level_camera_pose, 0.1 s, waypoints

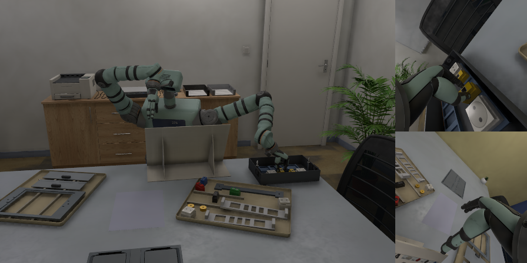R -200 394 1462, 0 100 0, -13 0 -99, 81, tips 13 -10 103, 18 89 104, 3 90 105. L 411 687 1489, 1 100 8, -99 2 -12, 4, tips 14 -29 104, 13 -52 105, 5 -38 52. Base. Camera 742, 0 31 95, 100 0 0
R450599615500600500487500401081t500500500i500500500m500500500 L603672622501600508401502488004t500500500i500500500m500500500 B500500500

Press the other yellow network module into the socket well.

R450598615500600500487500401081 L603672622501600507401502488000t504465479i509537476
